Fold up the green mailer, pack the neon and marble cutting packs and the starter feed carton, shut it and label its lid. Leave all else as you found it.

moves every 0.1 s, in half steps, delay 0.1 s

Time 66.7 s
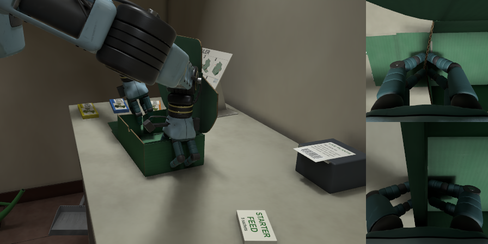C519 R499596438494600497458500591012t519480609i519509609m481511609r481479610e484514370 L473584495525596510539500408000t519505630i519492631m481492629r481508629e422488541

hold
hold
hold
R497500498
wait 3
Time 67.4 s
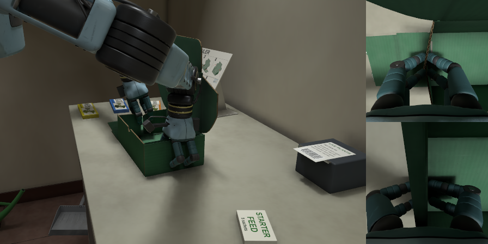C519 R498596438494600497458500591011t519481609i519509609m481511609r481481610e484514370 L473584495525596510539500408000t519505630i519492631m481492629r481508629e422488541

Rt500497500i500505500m500505500r500497500
Rt500495500i500516500m500512500r500495500
Rt500496500r500496499
Ri500509500
hold
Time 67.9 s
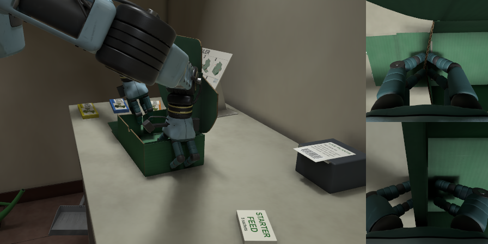C519 R498596438494600497458500591029t519477610i519522609m481521609r481477609e484514370 L473584495525596510539500408000t519505630i519492631m481492629r481508629e422488541

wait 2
R500502500
R500504500
R498510499
R498516499
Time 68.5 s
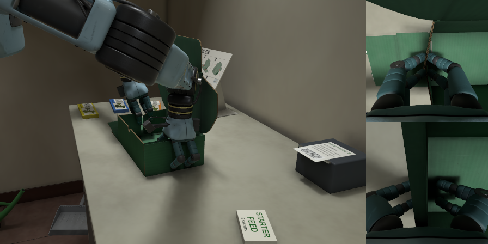C519 R498596438494600497458500591030t519477610i519523609m481523609r481477609e484514370 L473584495525596510539500408000t519505630i519492631m481492629r481508629e422488541

R498522499
R498528499
R498530496
R498532496
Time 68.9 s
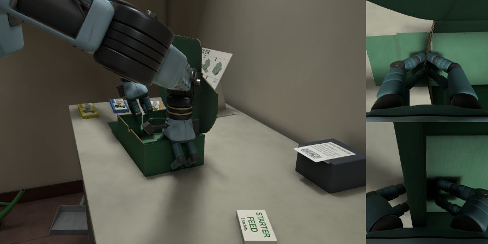C519 R499597439495600498458500591030t519477610i519523609m481523609r481477609e484514371 L473584495525596510539500408000t519505630i519492631m481492629r481508629e422488541

hold
R497528493
R497520493
R497512493e502498504
